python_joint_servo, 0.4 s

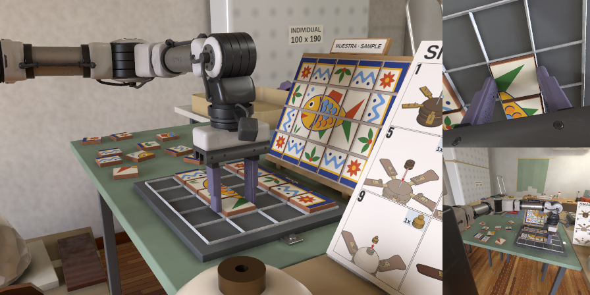R joints 9 86 87 91 -87 -93 2, 568 -448 29, -1 0 -100, -98 18 1, 51. Torso joints 617. Base. Camera 181 -928 285, 59 77 -26, 79 -62 -4
arm.servo_j([0.149, 1.506, 1.518, 1.581, -1.512, -1.625, 0.029])
arm.gripper.move(0.051)
torso.move(0.617)
base.move(0.000, 0.000, 0.000)

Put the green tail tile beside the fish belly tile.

arm.servo_j([0.148, 1.504, 1.519, 1.581, -1.511, -1.624, 0.029])
arm.gripper.move(0.066)
